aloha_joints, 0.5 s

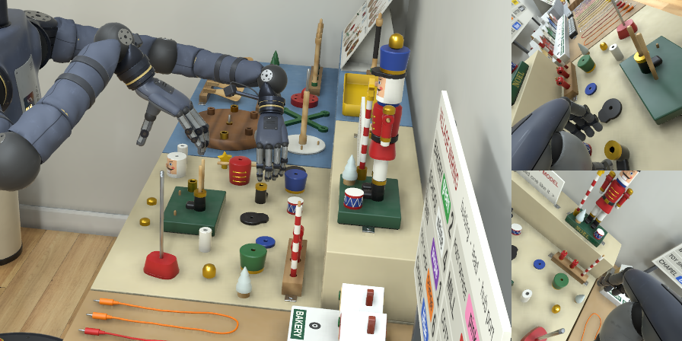R joints 92 61 -62 126 75 -97 60, 467 -234 299, 0 0 -100, 100 0 0, 96, tips 15 -12 123, 21 106 124, 4 106 125, -13 107 122, -28 104 102. L joints 75 27 -73 58 106 -72 -63, 638 125 84, 0 0 -100, -6 100 0, 40, tips 15 -19 125, 21 -74 126, 3 -74 125, -12 -75 122, -28 -77 109. Torso joints 650. Base. Camera 668 -1728 953, -2 90 -42, 100 5 5
[1.314, 0.477, -1.280, 1.006, 1.853, -1.264, -1.098, 0.42, 0.015, -0.019, 0.125, 0.021, -0.074, 0.126, 0.003, -0.074, 0.125, -0.012, -0.075, 0.122, -0.028, -0.077, 0.109, 1.606, 1.069, -1.077, 2.201, 1.311, -1.690, 1.045, 1.00, 0.015, -0.012, 0.123, 0.021, 0.106, 0.124, 0.004, 0.106, 0.125, -0.013, 0.107, 0.122, -0.028, 0.104, 0.102, 0.650, 0.000, 0.000, 0.000]

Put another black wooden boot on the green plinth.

[1.258, 0.467, -1.273, 0.982, 1.841, -1.229, -1.140, 0.31, 0.015, -0.025, 0.125, 0.021, -0.068, 0.126, 0.004, -0.069, 0.125, -0.012, -0.070, 0.122, -0.028, -0.073, 0.109, 1.606, 1.070, -1.077, 2.201, 1.312, -1.690, 1.045, 1.00, 0.015, -0.012, 0.123, 0.021, 0.106, 0.124, 0.004, 0.106, 0.125, -0.013, 0.107, 0.122, -0.028, 0.104, 0.102, 0.650, 0.000, 0.000, 0.000]
